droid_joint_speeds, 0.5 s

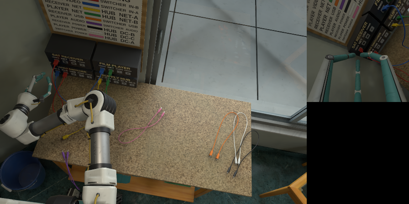R joints 95 -7 -118 106 24 -103 -52, 607 191 351, 95 -5 -30, -29 4 -95, 18, tips 0 -15 199, 13 8 200, -13 8 200. Torso joints 456. Base. Camera 21 -298 1419, 45 -3 -89, 11 -99 8

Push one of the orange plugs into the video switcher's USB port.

[0.00, 0.00, 0.01, 0.03, 0.01, -0.03, 0.00, 0.90, 0.000, 0.000, 0.000, 0.000, 0.000, 0.000, 0.000, 0.000, 0.000, 0.000, 0.000, 0.000, 0.000]
